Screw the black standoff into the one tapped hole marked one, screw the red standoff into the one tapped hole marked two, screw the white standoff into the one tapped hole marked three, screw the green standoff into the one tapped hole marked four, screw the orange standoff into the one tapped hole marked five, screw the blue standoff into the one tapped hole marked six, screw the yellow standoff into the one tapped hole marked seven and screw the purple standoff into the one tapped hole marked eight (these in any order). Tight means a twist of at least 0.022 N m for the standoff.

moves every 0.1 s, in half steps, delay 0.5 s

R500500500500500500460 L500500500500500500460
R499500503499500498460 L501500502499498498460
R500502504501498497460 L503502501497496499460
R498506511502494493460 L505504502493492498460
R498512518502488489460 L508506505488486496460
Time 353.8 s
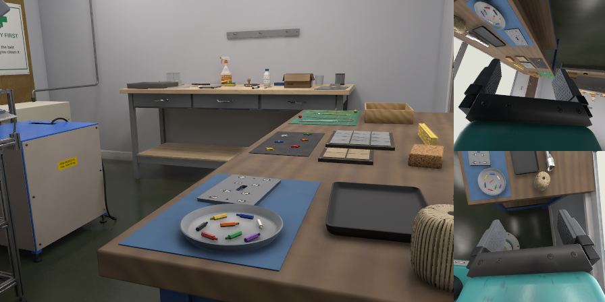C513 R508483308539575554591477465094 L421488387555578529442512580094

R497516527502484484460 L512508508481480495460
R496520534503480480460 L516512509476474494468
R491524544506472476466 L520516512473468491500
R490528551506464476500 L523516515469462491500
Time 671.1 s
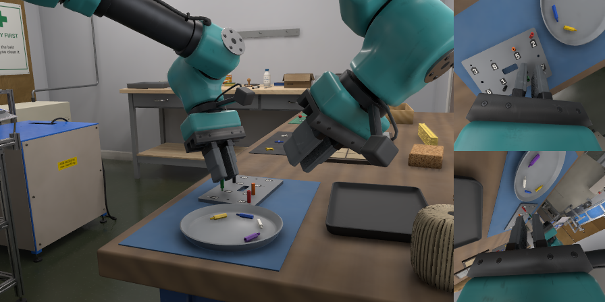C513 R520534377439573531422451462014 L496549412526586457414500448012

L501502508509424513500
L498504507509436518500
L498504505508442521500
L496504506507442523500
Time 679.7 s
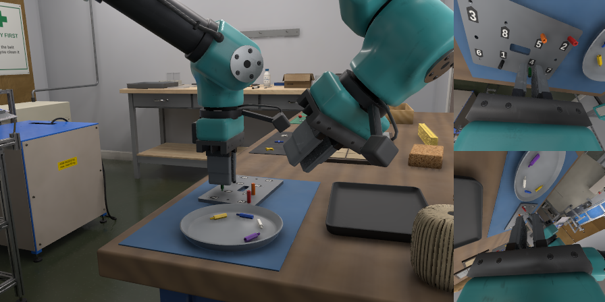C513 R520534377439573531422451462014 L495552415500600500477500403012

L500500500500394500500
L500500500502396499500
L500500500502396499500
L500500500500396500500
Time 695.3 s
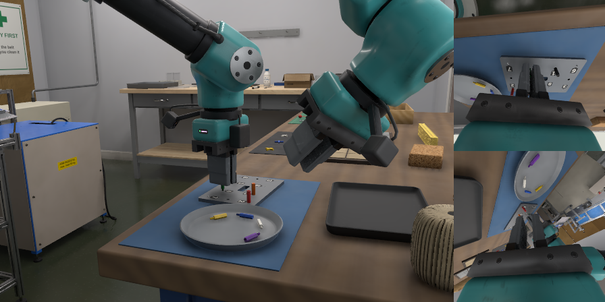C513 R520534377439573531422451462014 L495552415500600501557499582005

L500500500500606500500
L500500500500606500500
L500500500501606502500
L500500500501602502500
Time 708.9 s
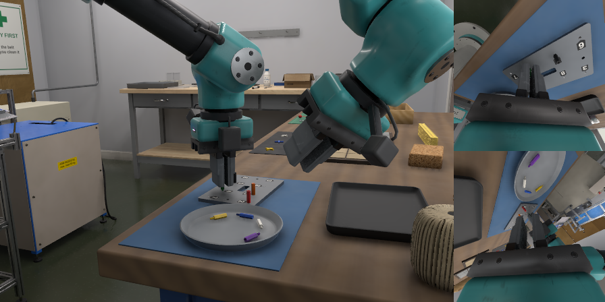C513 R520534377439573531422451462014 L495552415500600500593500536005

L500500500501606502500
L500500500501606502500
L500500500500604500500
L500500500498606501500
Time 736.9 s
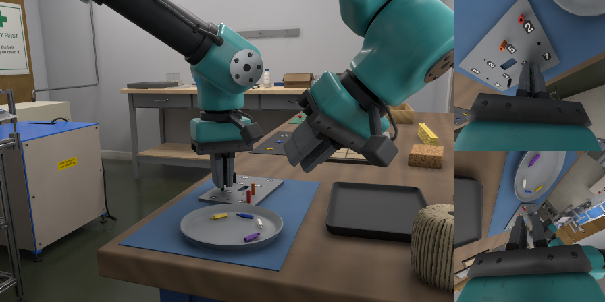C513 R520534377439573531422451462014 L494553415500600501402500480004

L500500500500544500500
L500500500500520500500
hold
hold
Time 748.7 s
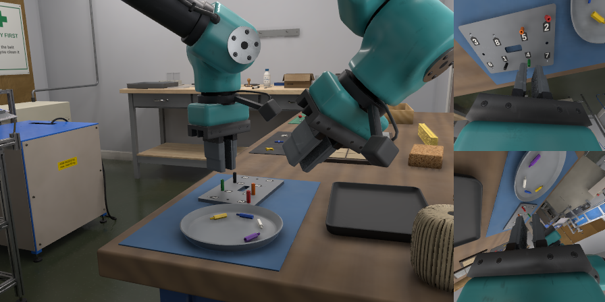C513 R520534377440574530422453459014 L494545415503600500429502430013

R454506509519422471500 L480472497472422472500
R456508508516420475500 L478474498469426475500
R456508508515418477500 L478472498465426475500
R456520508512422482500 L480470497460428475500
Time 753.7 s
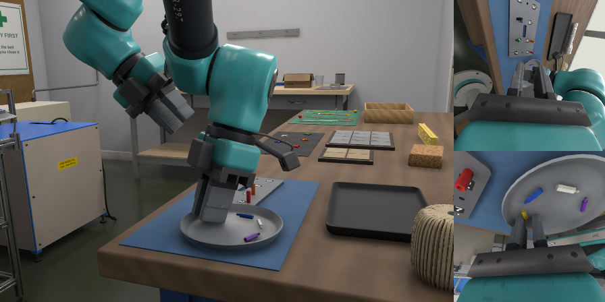C513 R491556379472595485547500412011 L479525413568573493566434464022

R500478500
R501466502498508501500
R501460502496518500500
R503464503493532498500
R507474506489546500500
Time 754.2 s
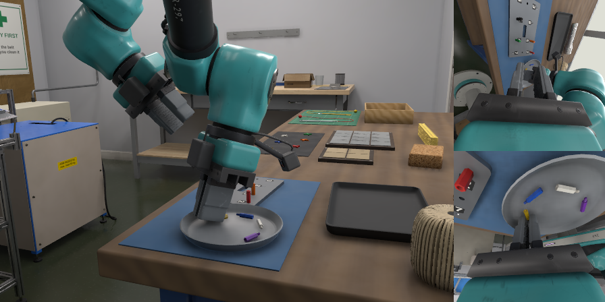C513 R491556379472595485547500412005 L479525413568573493566434464022

R509486507485564499500
R512494508482578498500
R512498508479584502500
R512500508477588502500
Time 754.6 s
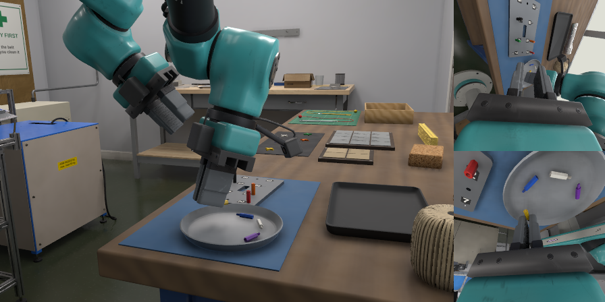C513 R491549379471595486541499409005 L479525413568573493566434464022

R512500508475588503500
R512498508474586506500
R512498508473586508500
R512500510471586509500
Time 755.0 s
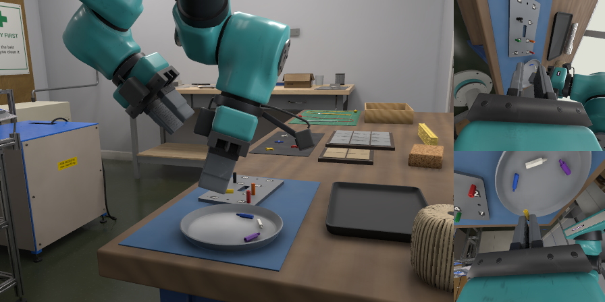C513 R493545381467594490497488401005 L479525413568573493566434464022

R511498511470586511500
R510498509470584511500
R512498508469582514500
R514498508466584517500
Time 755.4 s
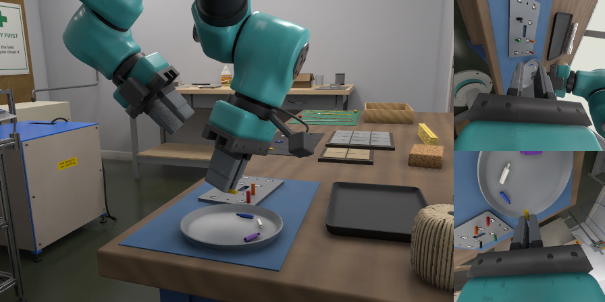C513 R495545383461592497438471427005 L479525413568573493566434464022

R512498508464582518500
R510500509464580518500
R512500508465580520500
R512498510464580523500
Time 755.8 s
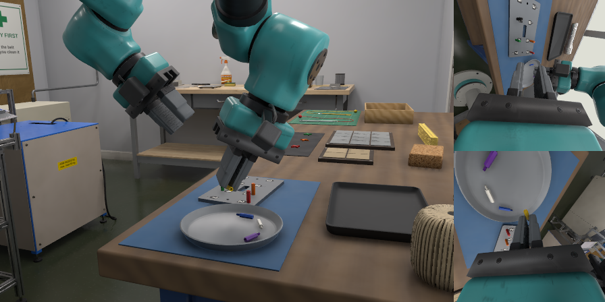C513 R497545385455589505411456487005 L479525413568573493566434464022

R512498510460578524500
R512498508459576527500 L502500499
R512498508459576527500 L512504493
R512498508459574527500 L526508484
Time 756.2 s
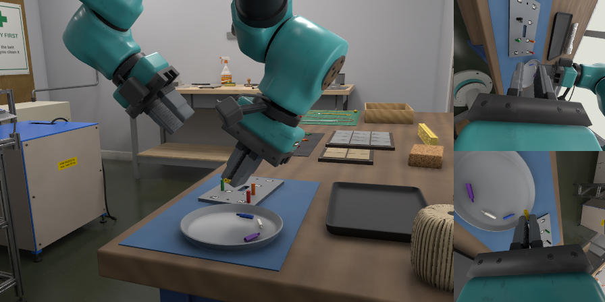C513 R500545387449585512430451552005 L479525413568573493566434464022

R512498508458574529500 L545514472
R512498508460568530500 L558518463
R509500507465556526500 L564522460
R508498505472546522500 L564520460
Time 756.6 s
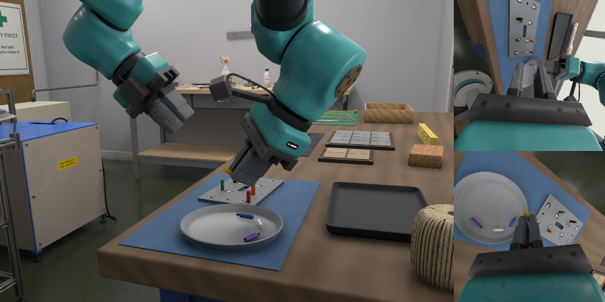C513 R502544389445581519475463589005 L479525413568573493566434464022

R506498504480532516500 L550516468
R503498503488518509500 L533510479
R500500500493508505500 L515506490
R500500500
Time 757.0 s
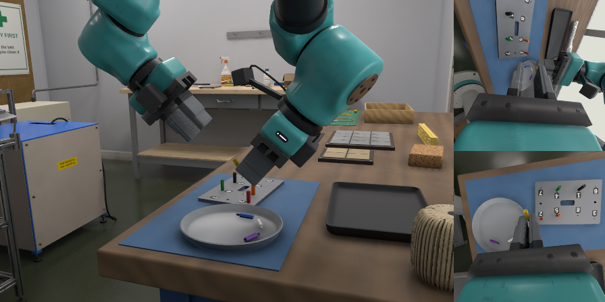C513 R505544391440576527539498592005 L488528407568573493566434464022

hold
R500500500 L500498500
hold
hold
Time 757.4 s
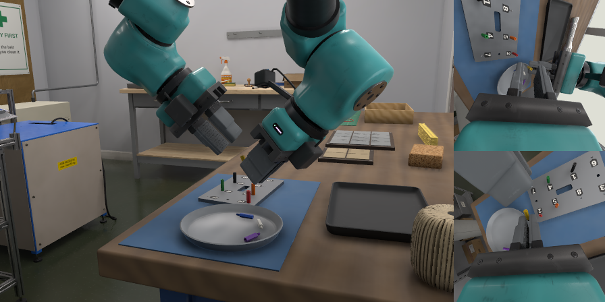C513 R506544392439573530560518578005 L499532400568573493566434464022

hold
L503502501500500500496
L503504503
L507508502498500501500
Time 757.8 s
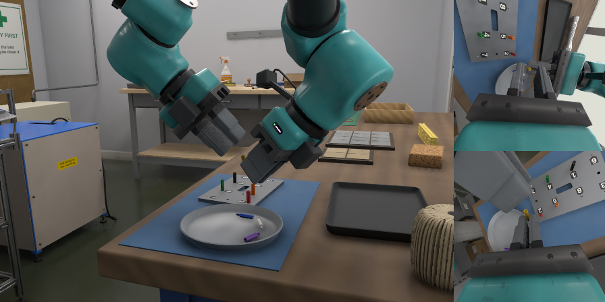C513 R507544392438573530561520577005 L500532400568573493566434464022

L509510501
L510512498
L510512498
L512512498
L511510500
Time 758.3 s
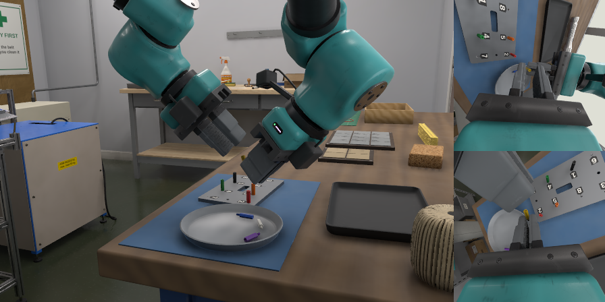C513 R507544392438573530561520577005 L500532400568573492566434464018

L508508499
L504506499
hold
hold
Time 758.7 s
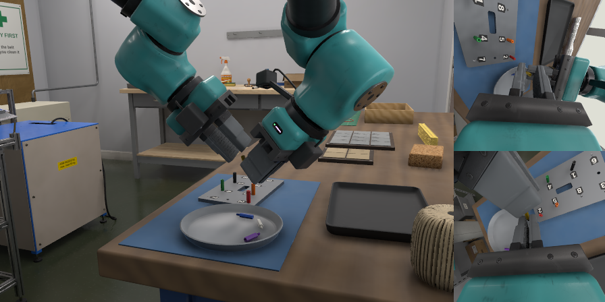C513 R507544392438573530561520577005 L503535400568573492566434465018

L500500500500500500482
hold
hold
hold
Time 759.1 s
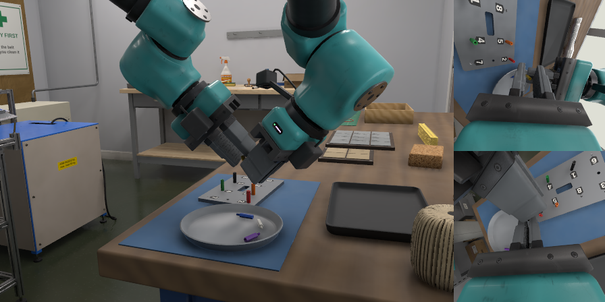C513 R507544392438573530561520577005 L504537400568573492566434465018

hold
hold
R500498500500500500510
R500498500500500500509
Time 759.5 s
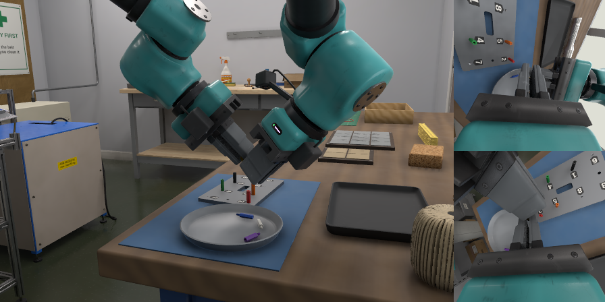C513 R506544392439573530561520577005 L504536400568573492566434465005

hold
hold
R503500497
R510500492
R527490477 L498500501504504500500
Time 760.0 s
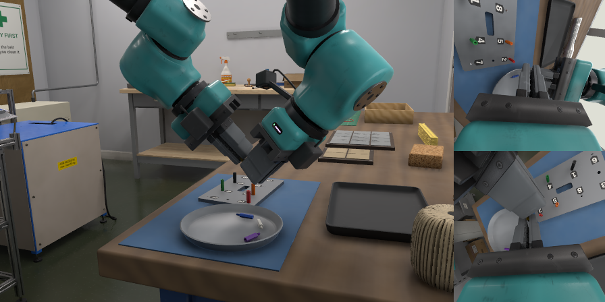C513 R507544392439573530561520577007 L504536400568573492566434464004

R548472452 L495500504511512502500
R559460437 L490502506523528504500
R552460441 L482504509539546506500
R536472460504496499500 L475504512548558507500
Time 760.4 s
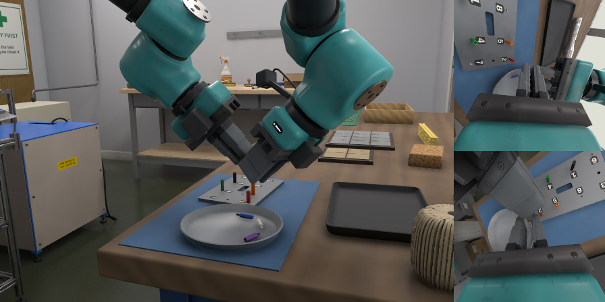C513 R507543391439573530561520577014 L504537400568573492566434465004

R514488482507492497500 L472504515552566506500
R503498497514482492500 L472508515552570506500
R498500501525470486500 L472510515552572508500
R500500500536458482500 L473516514546568508500
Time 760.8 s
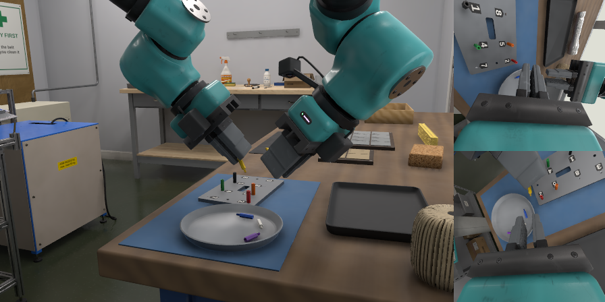C513 R516538382439573530561519577014 L503537401566574492562439451004

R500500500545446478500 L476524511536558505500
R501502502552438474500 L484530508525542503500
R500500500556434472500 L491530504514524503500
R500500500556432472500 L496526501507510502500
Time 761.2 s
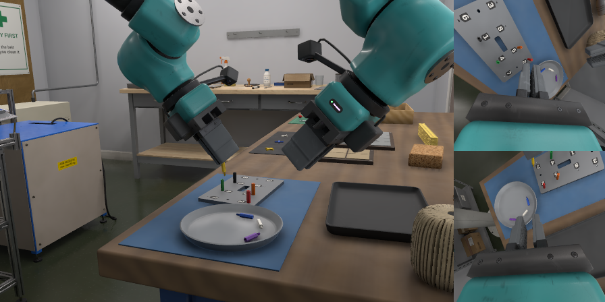C513 R520534377439573530558515580014 L498538403559580491535464414004

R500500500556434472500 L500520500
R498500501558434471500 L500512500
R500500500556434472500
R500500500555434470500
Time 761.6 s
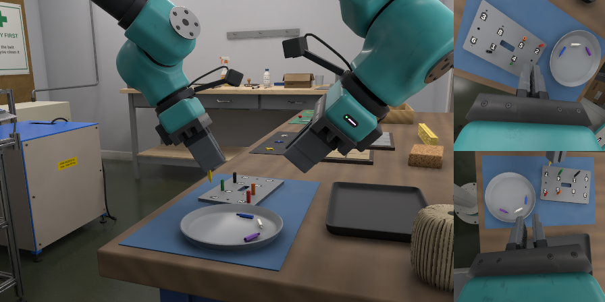C513 R520535377439573530519477595014 L492543406551586491488497401004

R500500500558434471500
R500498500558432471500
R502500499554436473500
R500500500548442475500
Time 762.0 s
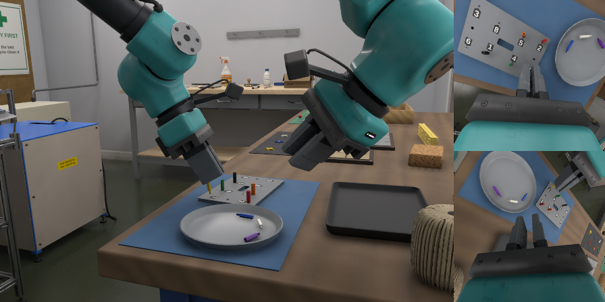C513 R520535377438573530466440573014 L492547406550586492484500401004

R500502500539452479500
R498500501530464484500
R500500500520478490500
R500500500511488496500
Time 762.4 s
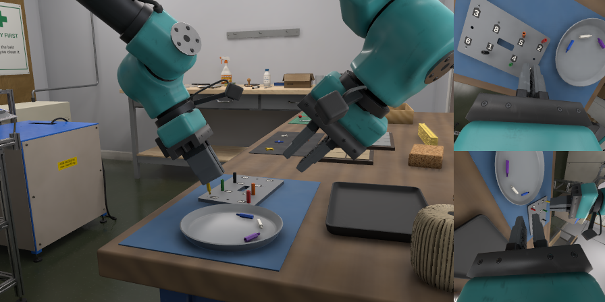C513 R520534377438573530428432516014 L491547406550586492484500401004

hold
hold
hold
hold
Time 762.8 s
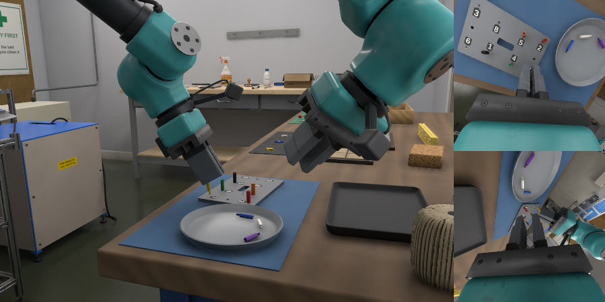C513 R520535377439573530421447468014 L491547406550586492484500401004

hold
L498502501
L496502501
L494504502
L494504502
hold
L502502499
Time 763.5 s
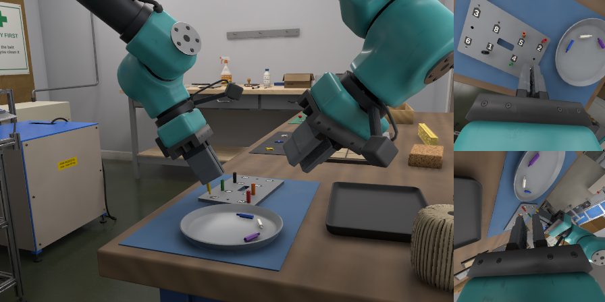C513 R520535377438573530422450462014 L491547406550586492484500401004

L504504499
L504504500
L504502500
L506504500
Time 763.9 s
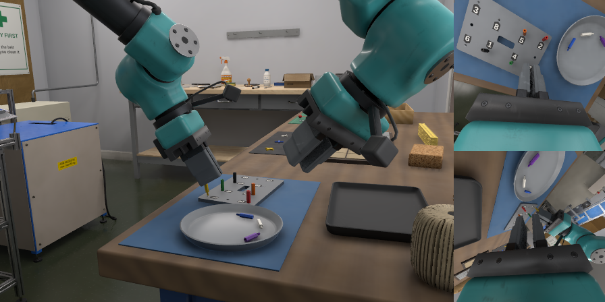C513 R520535377438573530422450462014 L490548407550586492484500401004

L500500500
L500500500
hold
L502500499
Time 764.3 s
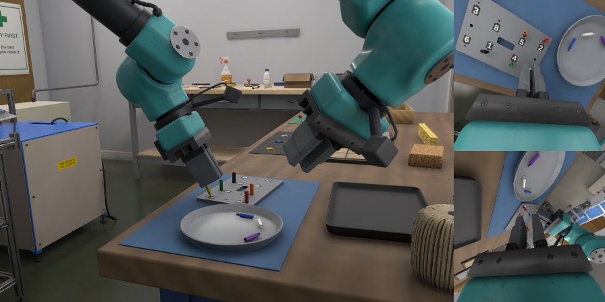C513 R520535377438573530422450462014 L491549407550586492484500401004

hold
hold
L504500499502516506500
L505502496502532510500
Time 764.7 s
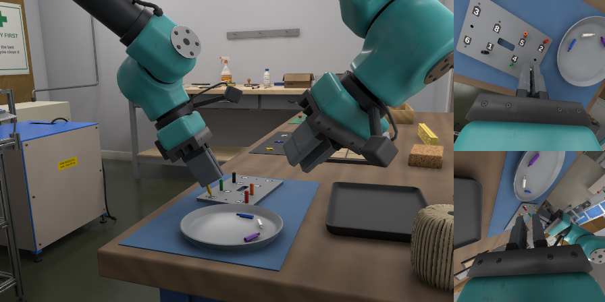C513 R520535377438573530422450462014 L491548407550586492484500401004

L502504495502548510500
L500502494501562504500
L496500495495568493500
L493500498485568484500
L493500498484568487500
